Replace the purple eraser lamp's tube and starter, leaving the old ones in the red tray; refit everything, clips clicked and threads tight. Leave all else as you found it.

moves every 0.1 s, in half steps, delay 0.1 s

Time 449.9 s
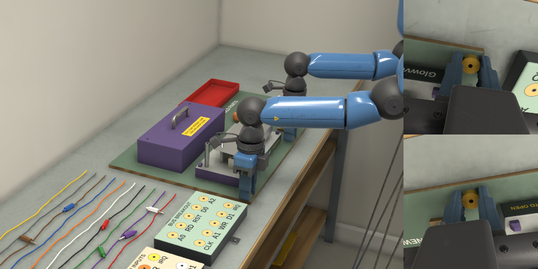C526 R571712676500600500459500409022e651646680 L535712594500600500459500409023e611636579

L500500500
hold
R500482500 L501484502
R502460499500502500500 L502464499500502500500
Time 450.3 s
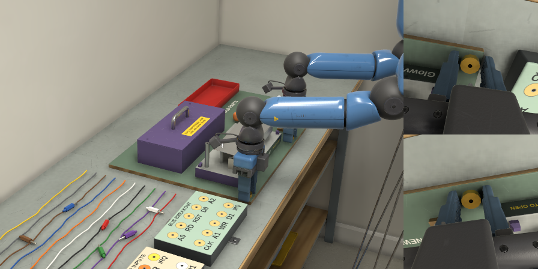C526 R571712676500600500459500409032e651646680 L535712594500600500459500409032e611636579

R498438494500520500500 L502458499500510500500
R489420488500540500500 L502462499500522500500
R469420471500560500500 L500468500500548500500
R451434453500574500500 L498476501500574500500
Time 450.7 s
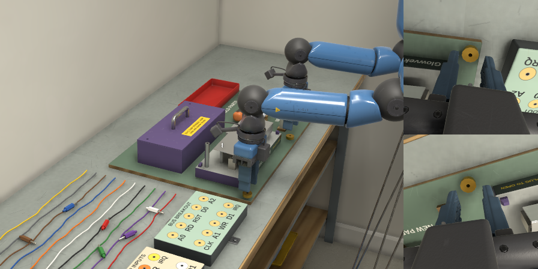C526 R570699675499600500446500416032e650646680 L535704593500600500452500413032e613637579

R437448440499580498500 L496480501500592500500
R431460433499582498500 L496480501500602500500
R428474430500582500500 L496478501500604500500
R428484427500580500500 L496476501500606500500
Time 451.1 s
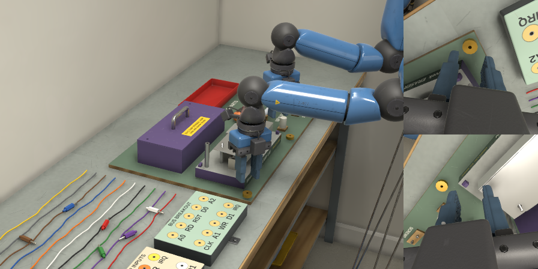C526 R557687662500600500408500461032e634646678 L534699594500600500408500461032e613637579

R430488429500578500500 L494478502500606500500
R430488431498576501500 L493478504500606500500
R441490445498562501500 L490480504500606500500
R460492460498544501500 L488480505500606500500
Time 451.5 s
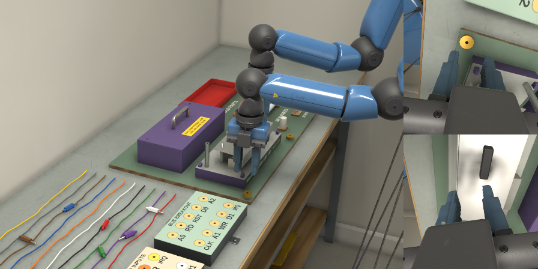C526 R541684646500600501402500520032e616642670 L533694594500600500409500541032e612636579

R479496479498526501500 L488480505499604498500
R493498492 L487480506500606500500
L487482506500606500500
L486482505500606500500
